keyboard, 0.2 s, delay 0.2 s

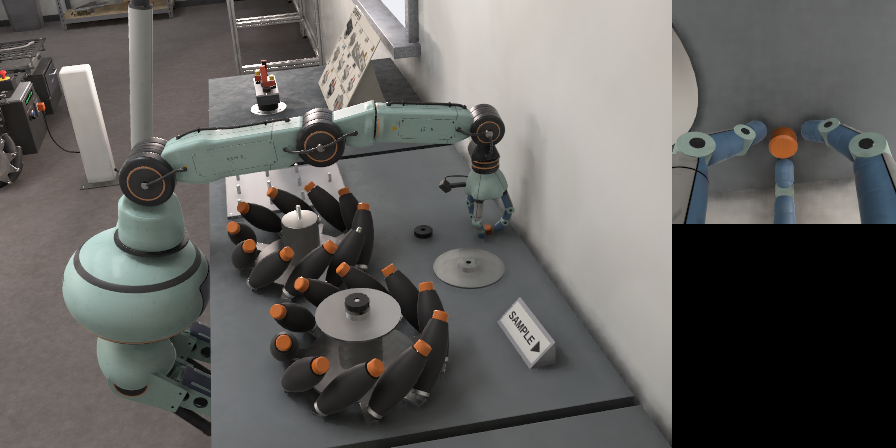R 281 880 1443, 4 100 1, 51 -3 86, 37, tips 0 -26 147, 23 13 147, -22 13 146. Base. Camera 895, -4 51 86, 100 7 0

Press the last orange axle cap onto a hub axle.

> x12 thumb 0 1 0
